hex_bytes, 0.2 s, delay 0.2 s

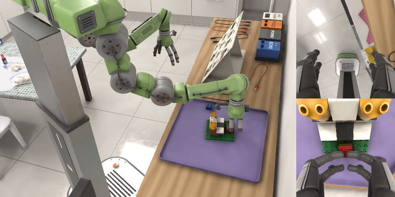R 310 1034 1001, 5 100 -1, 19 0 98, 6, tips 19 -12 129, 18 11 129, -18 12 130, -18 -11 131. L 20 961 1521, 0 100 0, 68 0 -74, 126, tips 18 74 147, 18 -74 147, -18 -74 147, -18 74 147. Base. Camera 1068, -6 64 77, 100 9 0

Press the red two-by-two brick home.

80C7FF85A800800800ECF8008008008008008008008008008008008007F97F57FB800800800000800800800800800800800800800800800800800800800
